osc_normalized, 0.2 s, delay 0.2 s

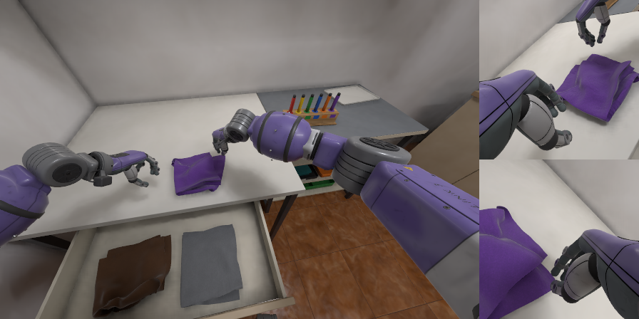R 601 71 870, 3 2 -100, 82 58 4, 6, tips 15 39 122, 23 60 125, 3 61 125, -14 65 123. L 455 292 902, 2 -10 -99, -96 27 -5, 30, tips 15 -24 124, 24 -69 125, 6 -69 125, -10 -40 66. Base. Head 0 49. Camera 158 0 1329, 66 0 -75, 0 -100 0

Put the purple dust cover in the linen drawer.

[-0.176, -0.025, 0.031, 0.038, -0.055, -0.035, 0.28, 0.000, 0.000, 0.000, 0.000, 0.000, 0.000, 0.000, 0.000, 0.000, 0.000, 0.000, 0.000, 0.000, 0.000, 0.000, 0.000, 0.000, 0.000, 0.37, 0.000, 0.000, 0.000, 0.000, 0.000, 0.000, 0.000, 0.000, 0.000, 0.000, 0.000, 0.000, 0.000, 0.000, 0.000, 0.000, 0.000]
